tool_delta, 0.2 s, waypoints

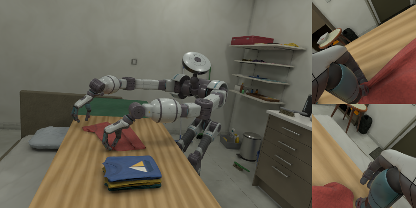R -454 488 1411, 6 100 3, -83 7 -56, 34, tips 21 30 153, 30 85 155, 6 85 154. L -194 531 1123, -3 100 -1, 93 3 36, 0, tips 20 -51 151, 25 -71 154, 5 -65 153. Base. Camera 551, 3 22 97, 99 -11 0

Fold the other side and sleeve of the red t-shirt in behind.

R505499501499499502497t500502500i500498500m500500500 L500500502500500500500t506472487i503523490m501507497 B500500500
